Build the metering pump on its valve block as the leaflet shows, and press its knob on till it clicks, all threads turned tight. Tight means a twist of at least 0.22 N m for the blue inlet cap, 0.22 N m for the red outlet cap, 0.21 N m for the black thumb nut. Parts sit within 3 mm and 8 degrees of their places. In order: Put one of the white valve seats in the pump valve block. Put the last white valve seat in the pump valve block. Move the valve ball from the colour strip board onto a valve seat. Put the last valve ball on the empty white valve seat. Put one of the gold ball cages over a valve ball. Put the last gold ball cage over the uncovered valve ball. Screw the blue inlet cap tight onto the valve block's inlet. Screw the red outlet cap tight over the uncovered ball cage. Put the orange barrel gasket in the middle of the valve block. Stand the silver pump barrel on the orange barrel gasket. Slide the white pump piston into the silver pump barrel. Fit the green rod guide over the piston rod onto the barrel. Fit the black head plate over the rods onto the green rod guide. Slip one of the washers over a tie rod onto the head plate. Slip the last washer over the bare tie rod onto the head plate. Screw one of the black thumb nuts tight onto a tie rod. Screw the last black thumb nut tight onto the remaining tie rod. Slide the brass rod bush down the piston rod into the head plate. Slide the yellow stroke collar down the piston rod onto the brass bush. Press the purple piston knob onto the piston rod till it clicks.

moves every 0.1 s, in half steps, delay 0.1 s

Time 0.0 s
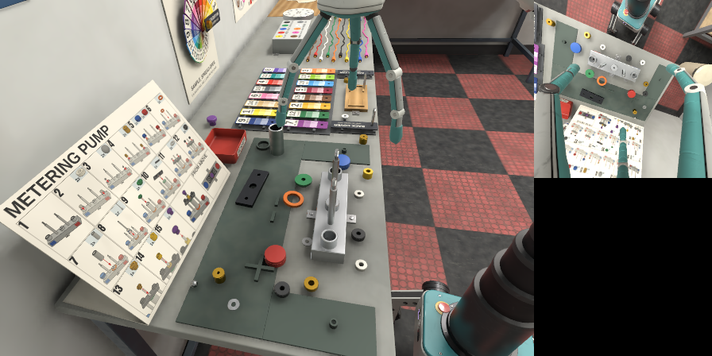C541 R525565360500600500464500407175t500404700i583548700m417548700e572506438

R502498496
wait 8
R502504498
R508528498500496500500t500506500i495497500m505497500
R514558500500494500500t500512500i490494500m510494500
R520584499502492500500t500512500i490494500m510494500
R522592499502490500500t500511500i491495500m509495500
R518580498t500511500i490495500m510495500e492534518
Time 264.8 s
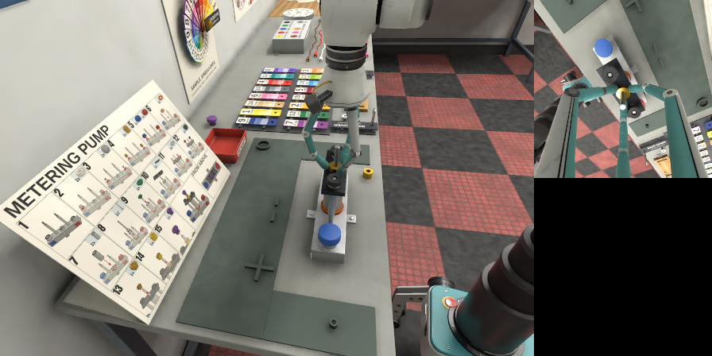C541 R527601370500600500470500595022t500483698i515509699m486510699e580504441

Rt500499500i501500500m499500500
R502492498t500499500i501500500m499501500
R502468498t500498500i502501500m499501500
R506442504t500498500i502501500m498501500
R523432524t500494500i505503500m495503500
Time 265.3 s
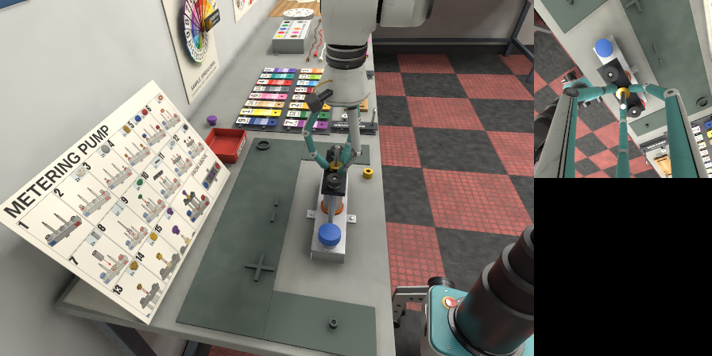C541 R527598370500600500469500595026t500480698i517510699m483510699e581503441

R545444549t500492500i507504500m493504500
R566482573t500493500i506503500m494503500
R578520588t500496501i504502500e566500589
R582546594
R584556594m499500500
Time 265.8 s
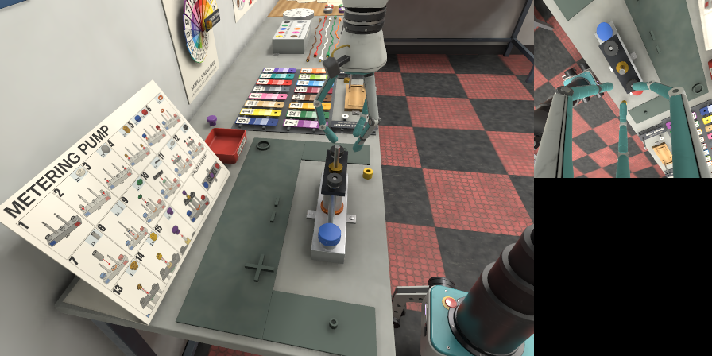C541 R537593382500600500469500595044t500471699i524514699m476514699e593500456

R582564590
R578574584
R559592563e537544563
R541608541e509552542
R520612518e484552522
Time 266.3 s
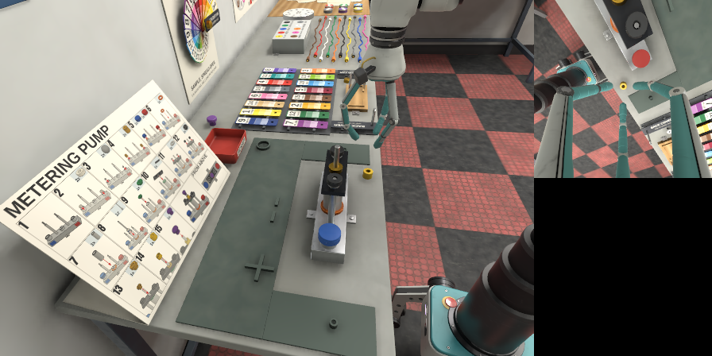C541 R552606399500600499470500595045t500471700i525514699m475514699e603506470

R510604506e474552513
R506580504e480542510
R508558506e490532510
R508534504
R508518504
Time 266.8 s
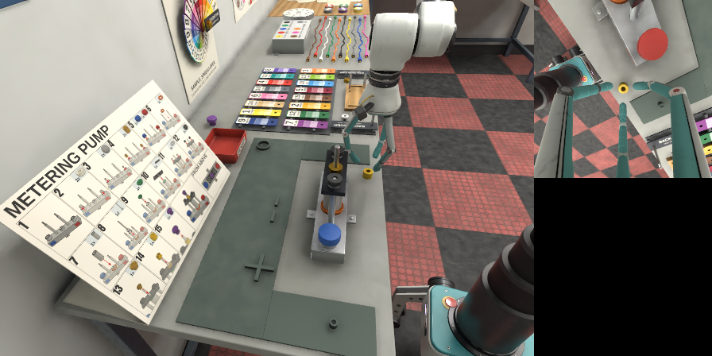C541 R555626402501600500470500595045t500471700i525514699m475514699e599515473

R504506500
hold
hold
hold
R500518498t500503500i498499500m502499500
R500534500t500505500i496498500m504498500
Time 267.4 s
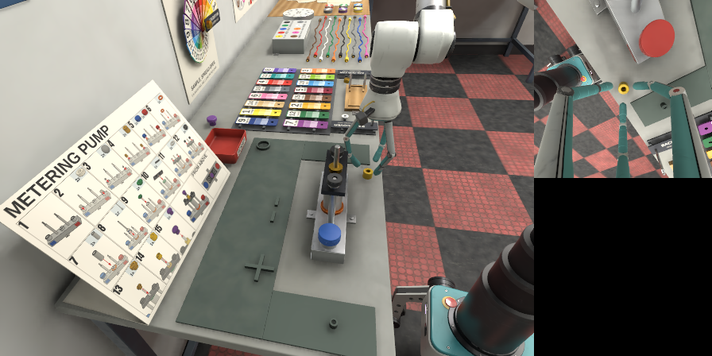C541 R555629403500600500469500595045t500471700i525514699m475514699e599517473

R500540500t500505500
R500530498t500505500i497498500m504498500
R500514498t500505500i497498500m504498500
Rt500505500i497498500
R500500498t500505500i497498500m503498500
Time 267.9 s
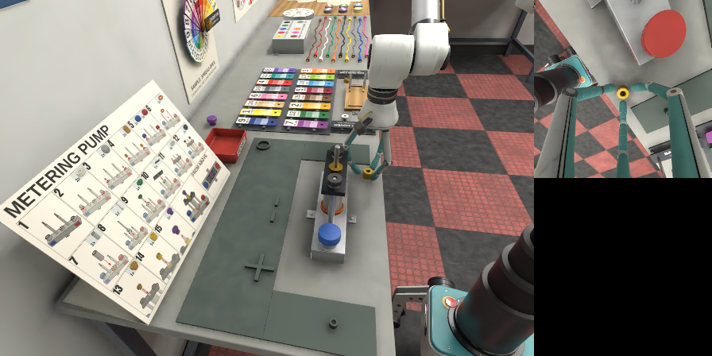C541 R555635403500600500470500595030t500480699i519511699m481511699e597520474

Rt500505500i497498500m503498500
Rt500505500i497498500m503498500
Rt500505500i497498500m503498500
Rt500501500i497498500m504498500
Rt500503499m503498499
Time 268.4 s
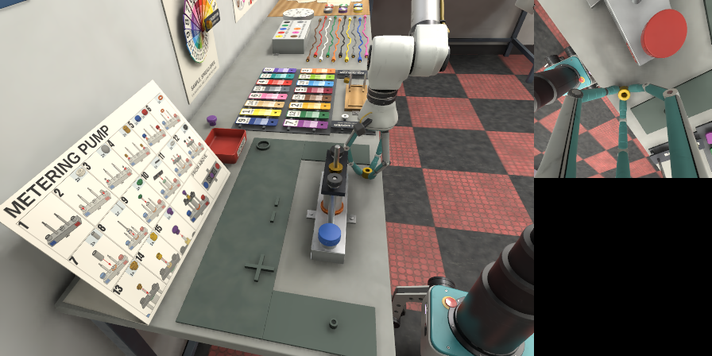C541 R555635403500600500470500595021t500486700i516509699m485509700e597520474

Rt500507497i492495497m508495497
Rt500509497i490494496m510494496
R500486496
R500466496
R494438488
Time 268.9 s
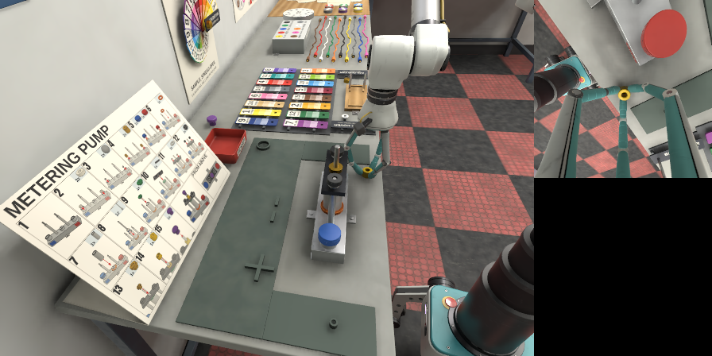C541 R555633403500600500469500595019t500487699i515509699m485509699e597519474

R488412478e516450486
R473396463
R461388447
R453388435
R447386429
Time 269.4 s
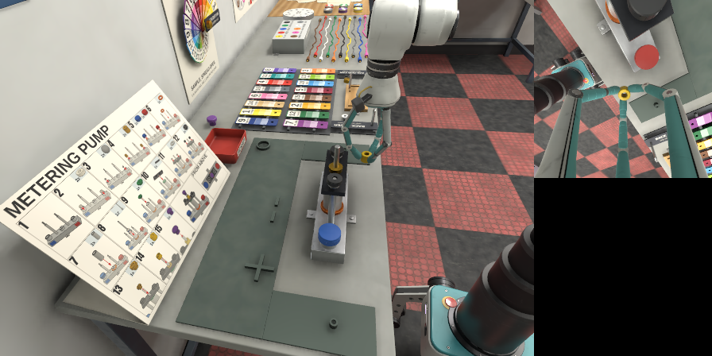C541 R550616398500600500470500595019t500487699i515509699m485509699e598511469

R444388427e475452439
R444388427
R446388427
R446388427
R446388429
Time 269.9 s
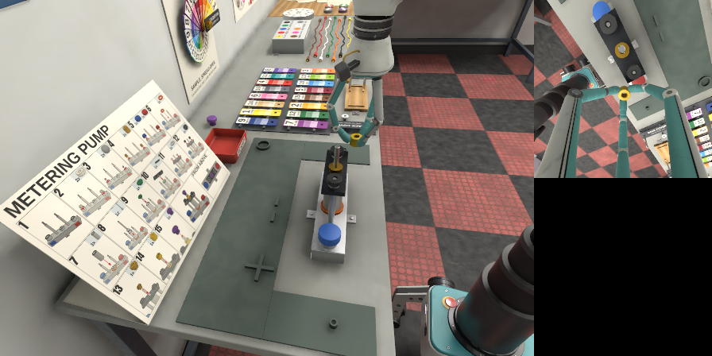C541 R539593383500600500470500595019t500487699i515509699m485509699e592501456

R447390431
R451398435e479470430
R457412443
R471440459
R488478478
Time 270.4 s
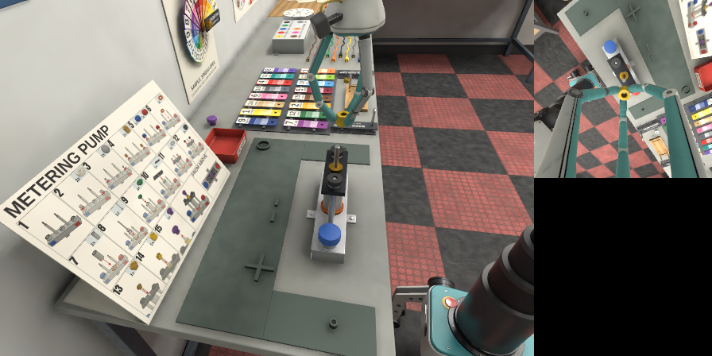C541 R528572370500600500470500595019t500487699i515509699m485509699e587494441

R500506494t500507498i490495497m509494497
R504516502
R504514502
hold
R502504498
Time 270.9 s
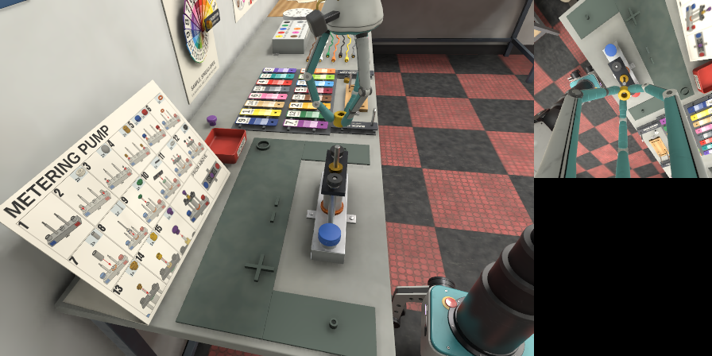C541 R528573369500600500469500595019t500487699i515509699m485509699e586494439

hold
hold
hold
R500518496
R498538496
R500554496
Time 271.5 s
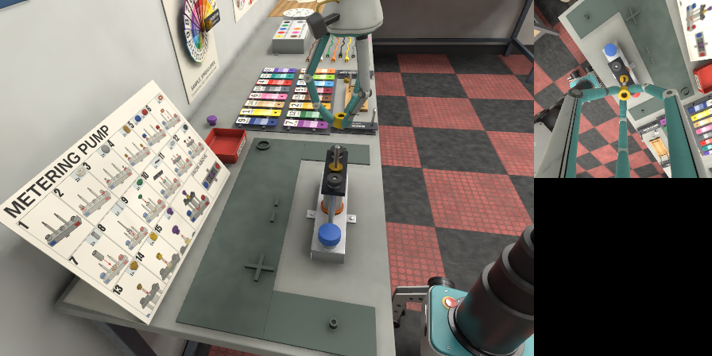C541 R527574369500600500470500595019t500487699i515509699m485509699e586495440

R500554498
R502544498
R502536498
R502538496500500502500
R502546496e490514500
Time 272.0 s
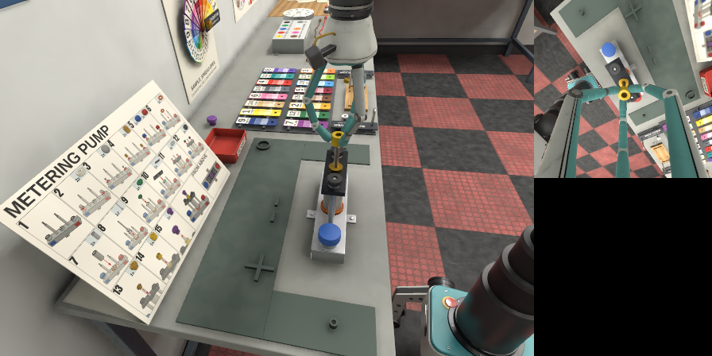C541 R527584369500600500470500595019t500487699i515509699m485509699e583498441

R500552498e490514500
R502552498
R500542498
R502530498
R502518496
